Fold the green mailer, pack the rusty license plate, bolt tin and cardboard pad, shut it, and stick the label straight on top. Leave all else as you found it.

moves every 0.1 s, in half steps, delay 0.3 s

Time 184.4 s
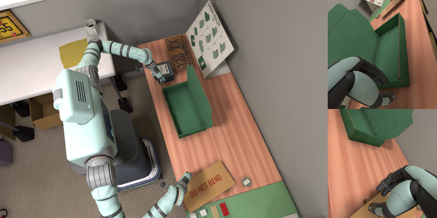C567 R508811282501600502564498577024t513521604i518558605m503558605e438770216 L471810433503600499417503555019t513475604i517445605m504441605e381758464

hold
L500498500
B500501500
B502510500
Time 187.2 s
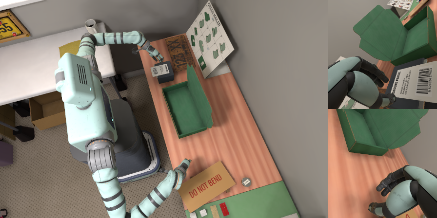C567 R507811298501600502564498577024t513521604i518558605m503558605e437770232 L473805474534593487419536546023t512479605i517443606m504442605e372766475

L519522557495468482500
L515530544495456482500
L510536532497448482500
L507544525497444482500
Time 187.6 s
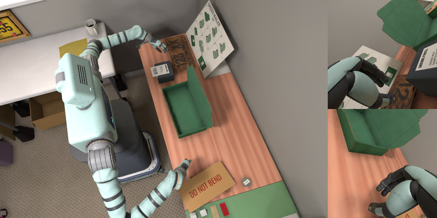C567 R508811298501600502564498577024t513521604i518558605m503558605e437770232 L479807490547587486419549533023t512479605i517443606m504442605e377773472

L507546519497444480500
L506546514499448483500
L504528507499468489500
hold
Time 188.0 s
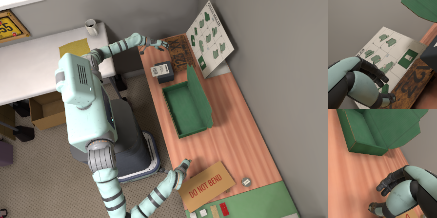C567 R507811298501600502564498577024t513521604i518558605m503558605e437770232 L482815499561579502420561501023t512479605i517443606m504442605e377784462

hold
hold
hold
hold
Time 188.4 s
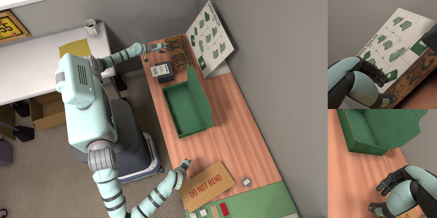C567 R508811298501600502564498577024t513521604i518558605m503558605e437770232 L483822502565574517428567481023t512479605i517443606m504442605e378792453

hold
L502496501
hold
hold
L498496499
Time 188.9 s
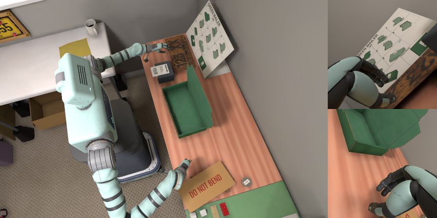C567 R507811298501600502564498577024t513521604i518558605m503558605e437770232 L484822501565574517428567481023t512479605i517443606m504442605e378792453

hold
L504504501
L515520506501498496500
L520530510502498494500
L519532507501498496500
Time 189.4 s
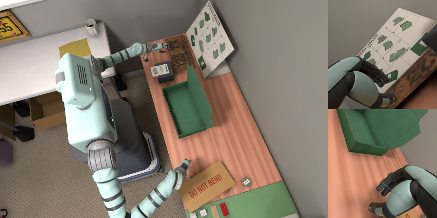C567 R507811298501600502564498577024t513521604i518558605m503558605e437770232 L484822502565574517428567481023t512479605i517443606m504442605e378792453

L517528507501498498500
L513520504
L513512504
L517504505
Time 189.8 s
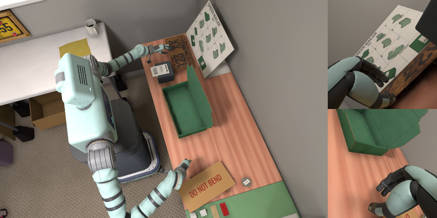C567 R508811298501600502564498577024t513521604i518558605m503558605e437770232 L488828503567572518430569481023t512479605i517443606m504442605e388796447

L521498506
L523498507
L517498505t501500500i500507499m500505500
L506500502t501500500
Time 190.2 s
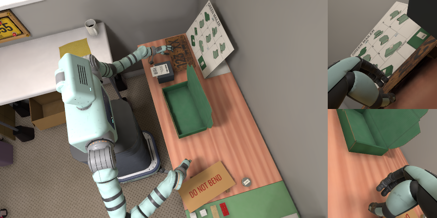C567 R507811298501600502564498577024t513521604i518558605m503558605e437770232 L491831504567572518431569481022t513478604i517443606m504442605e395797446

Lt500501500i500506500m500505500
L496500499t500501500i500504500m500505500
L494500498i500504500m500505500
L494500498i500505500m500505500
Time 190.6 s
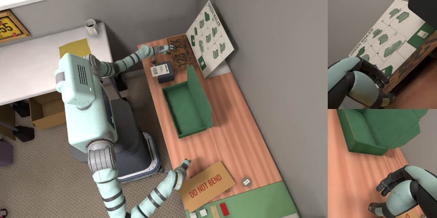C567 R508811298501600502564498577024t513521604i518558605m503558605e437770232 L495832505567572518430569481018t513477604i517448605m504446605e399796447

L494500500t500501501i500501500m500501500
L494502500t500495499i500504498m500502498
L494504500
L494504498t500494499i500506498m500505498
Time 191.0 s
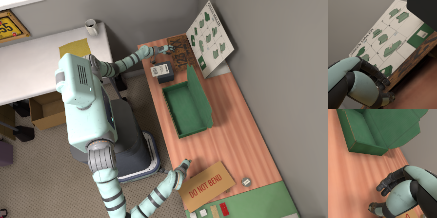C567 R508811298501600502564498577024t513521604i518558605m503558605e437770232 L495832505567572518431569481013t513476604i518451606m504450606e399796447

hold
Lm500505499
L496504501
hold
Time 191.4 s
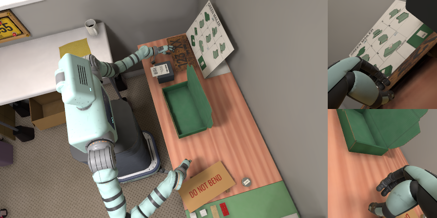C567 R508811298501600502564498577024t513521604i518558605m503558605e437770232 L494832505567572519431570481010t513473603i518451605m503449605e399796446

hold
L496488501500500500500
L496474501e476496512
L498462501501500498500t501493498i499505499e472492519
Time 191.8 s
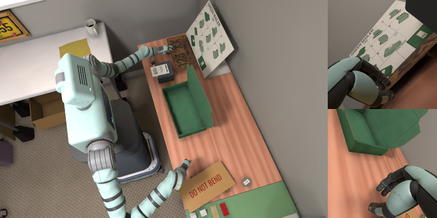C567 R508811298501600502564498577024t513521604i518558605m503558605e437770232 L494832505567572519431570481010t513472604i518451606m503449606e399796446

L500456500t501492498e476492518
L506452502t501491497i500505498m500503499e481488524
L512448503t501492498i500506498m500503499e485482531
L517444505t500492497i500507497m500504499e490474537
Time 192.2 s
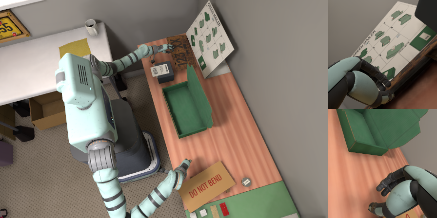C567 R508811298501600502564498577024t513521604i518558605m503558605e437770232 L494828505568571519431570481006t513472604i518455605m503453605e394796448

L525442507t500491497e496466545
L533442509t500490497i499507498m500503499e507460548
L538444511t501490497i499507498m500503499e514452554
L540438505499502504500t501489496i499508497m501504498e510410582
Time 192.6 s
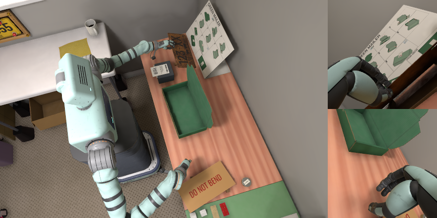C567 R508811298501600502564498577024t513521604i518558605m503558605e437770232 L496817506568571519431570481000t513469603i518457604m503455604e391792455

L535436500498502508500t501487496i499510496m501506498e513354608
L523432500496502513500t501486495i499511496e525314603
L509432507494500521500t501486494i499512494m500506497e534320570
L493432509493498523500t501485494i499514494m500507497
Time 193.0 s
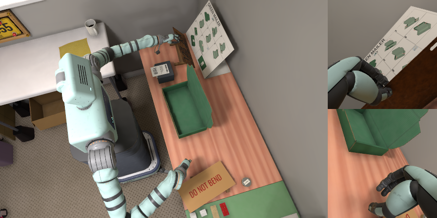C567 R508811298501600502564498577024t513521604i518558605m503558605e437770232 L505805508567572518430569482000t513467603i518457605m503456604e393778469

L479430500496500520500t502484493m500508496
L457436492498500514500t503482492i498513494
L432446485499498504500t504481491i501514493
L417454478501500496500
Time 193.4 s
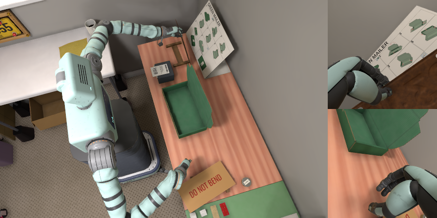C567 R508811299501600502564498577024t513521604i518558605m503558605e437770232 L509791509557580516422559479000t512467603i518458605m504456605e399741485

L413456477502500494500t503480490i499516492m501508495
L418456473502500494500
L429460465502502492500t503478489i498517491m500509494
L442464456502502492500
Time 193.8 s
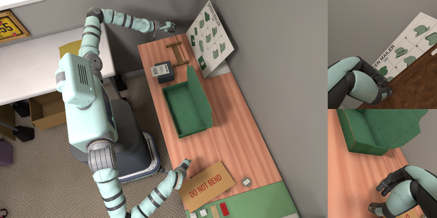C567 R508811298501600502563498577024t513521604i518558605m503558605e437770232 L495780506554583516421556477000t513467603i517458605m503457605e388723486

L460470445502502494500t503477488i497517491m500511494
L475478435501502496500t504475488i497517491
L490486424501502496500t504475487i497518490
L505490416501500496500
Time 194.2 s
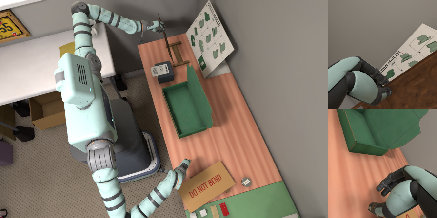C567 R507811298501600502564498577024t513521604i518558605m503558605e437770232 L478770499558579518424561477000t512467603i518458605m501457604e374707481

L516492409499500496500m498512492
L523494405499502496500
L525496405501502496500
L525496405501500496500
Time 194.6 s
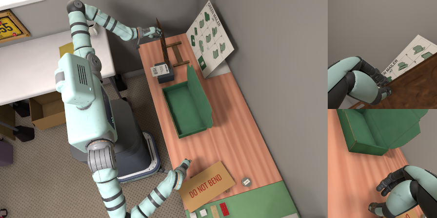C567 R507811298501600502564498577024t513521604i518558605m503558605e437770232 L477768484560578519426563478000t512467603i518459605m507456605e374706480

L525496403501500496500t505475487m503510494
L522496407501500496500e565568512
L520496414501502496500e565566506
L521496419501502496500e553610496
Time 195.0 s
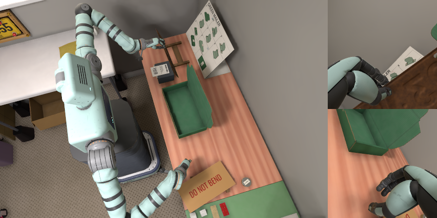C567 R508811298501600502564498577024t513521604i518558605m503558605e437770232 L482768464562576519427565478000t512467603i518458605m501458604e381717484

L521498419501500496500e548658478
L522502417501498496500e563648462
L523508413502500494500
L528512410
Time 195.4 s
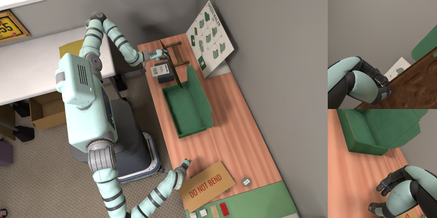C567 R508811298501600502564498577024t513521604i518558605m503558605e437770232 L488768442564574520429567479000t513467603i518458605m501458604e397745484

L530518411
L531524413501500498500t504475487m503511493
L530530415
L530534417
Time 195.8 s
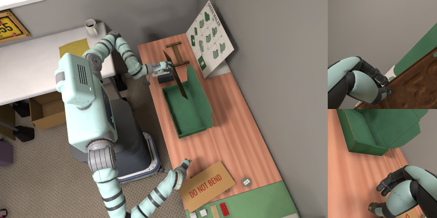C567 R508811298501600502564498577024t513521604i518558605m503558605e437770232 L494771425565573521430569479000t513467603i518458605m501457604e411762476

L531534419
L531532421
L519522447
hold
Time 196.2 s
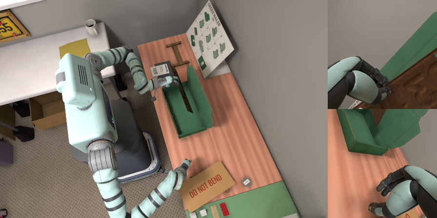C567 R508811298501600502564498577024t513521604i518558605m503558605e437770232 L501778406566572521431569479000t513467603i518458605m503457604e426775460

L496496501499500498500
L495496505
hold
hold
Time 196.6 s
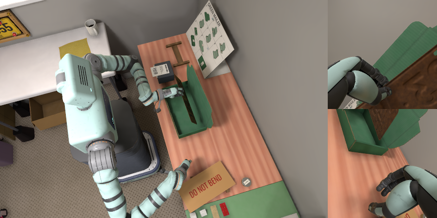C567 R508811298501600502564498577024t513521604i518558605m503558605e437770232 L506783395566572521431569479000t513467603i518458605m503457605e432780449

hold
hold
L495498503
hold
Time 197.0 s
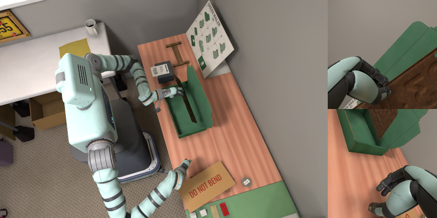C567 R508811298501600502564498577024t513521604i518558605m503558605e437770232 L506783395566572521431570478000t512467603i518458605m503457605e432780449

L497496503t504476488m501512492
hold
hold
L522498496500502500500
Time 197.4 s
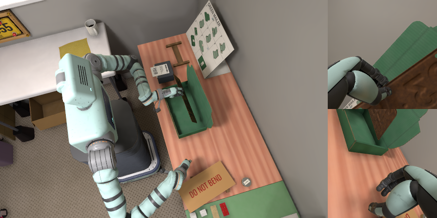C567 R508811298501600502564498577024t513521604i518558605m503558605e437770232 L506784395566572521431570478000t512467603i518458605m503457604e431780449

L544502490
L541512493500502500500
L528520498
L514528502
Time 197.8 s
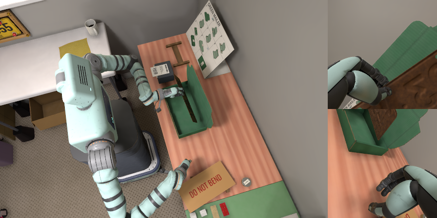C567 R508811298501600502564498577024t513521604i518558605m503558605e437770232 L508784395566572521431569479000t513467603i518458605m504457604e433780449

L505534504
L503534505
L502532507
L501530513
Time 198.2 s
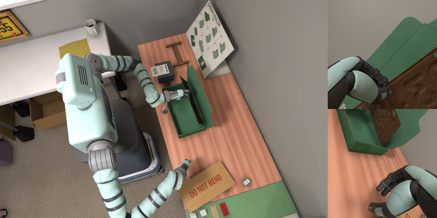C567 R508811298501600502564498577024t513521604i518558605m503558605e437770232 L516790394566572521431569480000t513467603i518458605m504457604e434780446

L497526518
L491522516
L486522513500498500500
L474520505
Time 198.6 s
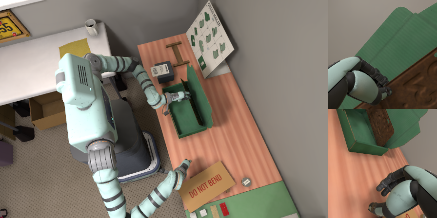C567 R508811298501600502564498577024t513521604i518558605m503558605e437770232 L517797395566572520431569480000t513467603i518458605m504457604e433781446

L464516496
L459516492
L459518490
L463522492
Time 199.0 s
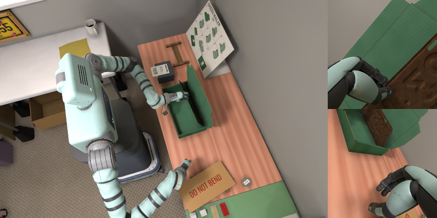C567 R508811298501600502564498577024t513521604i518558605m503558605e437770232 L513803397566572521431569479000t513467603i518458605m504458604e428784447

L467526493499500504500
L469528493498500508500e488510497
L471532494497498512500e490508497
L474532495496498515500
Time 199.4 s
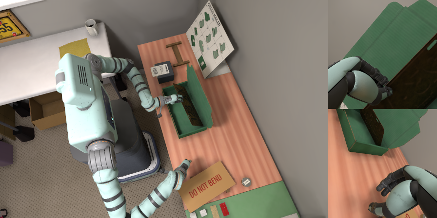C567 R508811298501600502564498577024t513521604i518558605m503558605e437770232 L505808395566572521431569479000t513467603i518458605m504459604e423788447

L478530496496500515500t503473486i498517491
L486518498497500512500
Lt503472486i498515492m501509494
hold
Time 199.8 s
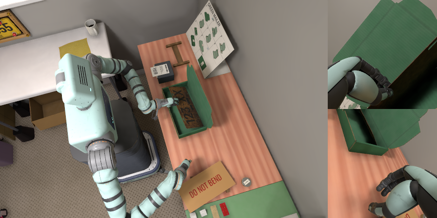C567 R508811298501600502564498577024t513521604i518558605m503558605e437770232 L500815394560578519426563477000t513469604i518460604m504459603e421789446

hold
L499506504495500509500t501485494i499508496m501505497
L503512505494500515500t501500500i499500500m501500500
L505512505493500517500t501500500i500499500m501499500
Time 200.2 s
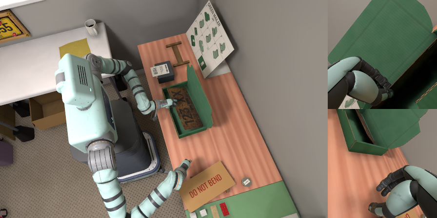C567 R508811298501600502564498577024t513521604i518558605m503558605e437770232 L498818393556580518423559477000t513470604i517460604m503459603e420790446

L505512504495500519500
L506510502494500521500t500498499i500499500m500498500
L506508502492500521500t500498499i500498500m500498500
L503508503492500521500t500503499i500488500m500491501
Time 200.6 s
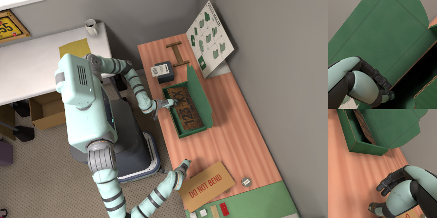C567 R507811298501600502564498577024t513521604i518558605m503558605e437770232 L498820393550585516418552475003t513475605i517459604m503459603e421789446

L501508502494500521500t500499499i500490500m500494502
L501508502495500519500t500504499i500484500m500490502
L501510502495500519500t500509499i500486500m500487501
L503510503495500519500t500513499i501488501m500486501
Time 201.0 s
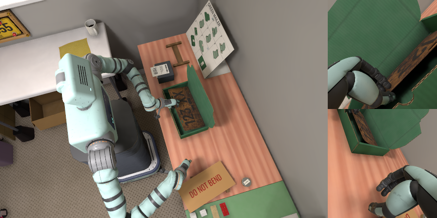C567 R508811298501600502564498577024t513521604i518558605m503558605e437770232 L499824394535593511411537473009t513477605i517456604m503455603e424787447

L501508502493500519500t499505500i501499501m500496501
L499506502493500519500t499506499i500498500m500495500
L499508502495500517500t499507500i500496500m500495500
L499508502495500517500t500502500i500495500
